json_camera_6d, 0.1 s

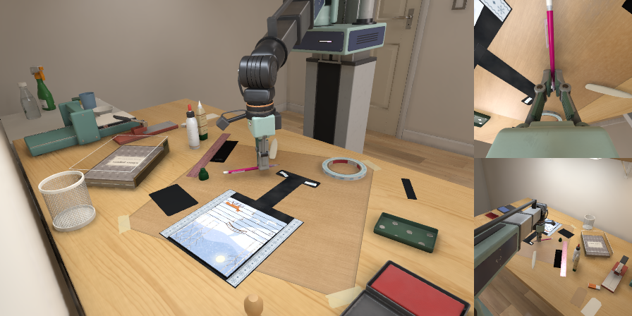R 66 13 756, 8 89 44, -16 -42 89, 6. Camera 382, -5 -90 -44
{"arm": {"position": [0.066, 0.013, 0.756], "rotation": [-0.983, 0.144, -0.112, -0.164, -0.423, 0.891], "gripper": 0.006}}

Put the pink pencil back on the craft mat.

{"arm": {"position": [0.057, -0.004, 0.794], "rotation": [-0.830, 0.293, -0.475, -0.554, -0.336, 0.762], "gripper": 0.000}}
